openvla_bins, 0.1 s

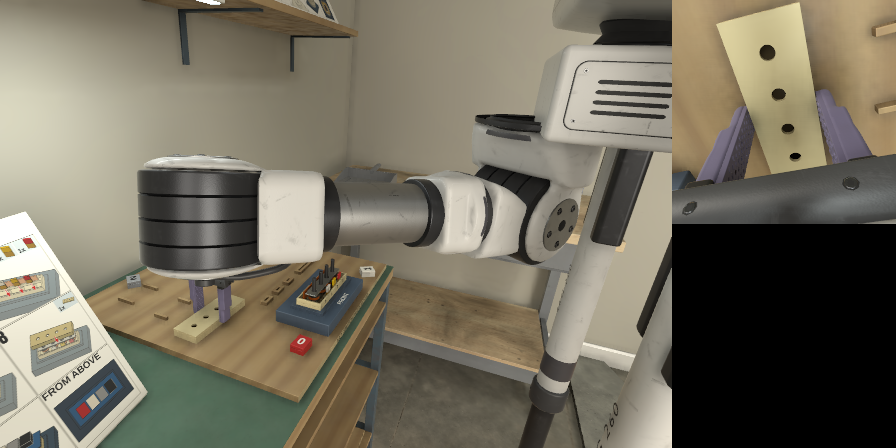R -232 161 721, -5 93 36, -91 -19 37, 50. Base. Camera 450, 5 -93 -36

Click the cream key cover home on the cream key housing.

128 128 128 128 128 128 31 128 128 128
